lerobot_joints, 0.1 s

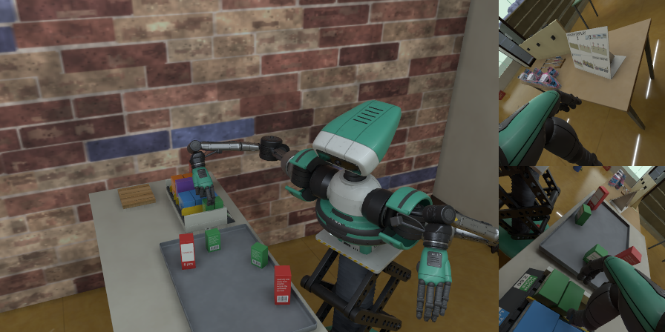R joints 109 114 -92 90 118 -100 -91, 259 -572 947, -4 -7 -100, 31 95 -8, 51, tips 16 13 125, 24 79 126, 7 79 125, -10 43 56, -22 42 51. L joints 108 117 -59 144 88 -95 53, 299 402 1086, -1 1 -100, -87 -50 0, 96, tips 15 12 123, 21 -106 124, 4 -106 125, -13 -107 122, -28 -104 102. Torso joints 214. Base. Camera 1226 781 1914, -60 -67 -44, -75 67 0
{"right_j1.pos": 109.4, "right_j2.pos": 114.3, "right_j3.pos": -92.4, "right_j4.pos": 90.1, "right_j5.pos": 118.2, "right_j6.pos": -99.9, "right_j7.pos": -90.7, "right_grip.pos": 53, "right_thumb_x.pos": 15.7, "right_thumb_y.pos": 13.3, "right_thumb_z.pos": 124.7, "right_index_x.pos": 23.9, "right_index_y.pos": 79.4, "right_index_z.pos": 125.7, "right_middle_x.pos": 6.7, "right_middle_y.pos": 79.1, "right_middle_z.pos": 125.0, "right_ring_x.pos": -10.2, "right_ring_y.pos": 42.7, "right_ring_z.pos": 56.1, "right_little_x.pos": -21.9, "right_little_y.pos": 41.8, "right_little_z.pos": 50.5, "left_j1.pos": 107.8, "left_j2.pos": 117.5, "left_j3.pos": -59.1, "left_j4.pos": 143.5, "left_j5.pos": 87.8, "left_j6.pos": -95.3, "left_j7.pos": 52.7, "left_grip.pos": 100, "left_thumb_x.pos": 15.0, "left_thumb_y.pos": 12.0, "left_thumb_z.pos": 123.1, "left_index_x.pos": 21.1, "left_index_y.pos": -105.7, "left_index_z.pos": 124.2, "left_middle_x.pos": 4.0, "left_middle_y.pos": -106.2, "left_middle_z.pos": 125.3, "left_ring_x.pos": -12.5, "left_ring_y.pos": -106.9, "left_ring_z.pos": 121.5, "left_little_x.pos": -28.1, "left_little_y.pos": -104.4, "left_little_z.pos": 102.2, "t1.pos": 214.5, "forward.pos": 0.0, "left.pos": 0.0, "turn_left.pos": 0.0}

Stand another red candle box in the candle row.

{"right_j1.pos": 109.2, "right_j2.pos": 114.3, "right_j3.pos": -91.0, "right_j4.pos": 95.8, "right_j5.pos": 119.7, "right_j6.pos": -100.7, "right_j7.pos": -88.3, "right_grip.pos": 53, "right_thumb_x.pos": 15.7, "right_thumb_y.pos": 13.2, "right_thumb_z.pos": 124.7, "right_index_x.pos": 23.9, "right_index_y.pos": 79.6, "right_index_z.pos": 125.7, "right_middle_x.pos": 6.6, "right_middle_y.pos": 79.3, "right_middle_z.pos": 125.0, "right_ring_x.pos": -10.2, "right_ring_y.pos": 42.2, "right_ring_z.pos": 57.6, "right_little_x.pos": -21.9, "right_little_y.pos": 40.8, "right_little_z.pos": 53.0, "left_j1.pos": 107.7, "left_j2.pos": 117.4, "left_j3.pos": -59.1, "left_j4.pos": 143.5, "left_j5.pos": 87.8, "left_j6.pos": -95.3, "left_j7.pos": 52.7, "left_grip.pos": 100, "left_thumb_x.pos": 15.0, "left_thumb_y.pos": 12.0, "left_thumb_z.pos": 123.1, "left_index_x.pos": 21.1, "left_index_y.pos": -105.7, "left_index_z.pos": 124.2, "left_middle_x.pos": 4.0, "left_middle_y.pos": -106.2, "left_middle_z.pos": 125.3, "left_ring_x.pos": -12.5, "left_ring_y.pos": -106.9, "left_ring_z.pos": 121.5, "left_little_x.pos": -28.1, "left_little_y.pos": -104.4, "left_little_z.pos": 102.2, "t1.pos": 214.5, "forward.pos": 0.1, "left.pos": 0.1, "turn_left.pos": 0.0}
